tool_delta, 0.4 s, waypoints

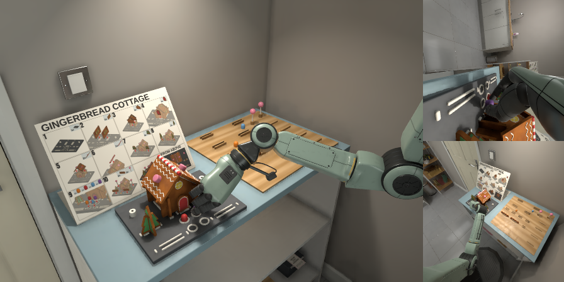R -59 583 654, -64 73 23, -40 -6 -91, 4, tips 20 39 149, 22 71 151, 8 54 76, -13 51 68. Camera 631, -2 50 87, 100 4 0

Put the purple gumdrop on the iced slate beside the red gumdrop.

R504500506500500500496t502511497i502489497m500500500r500500500
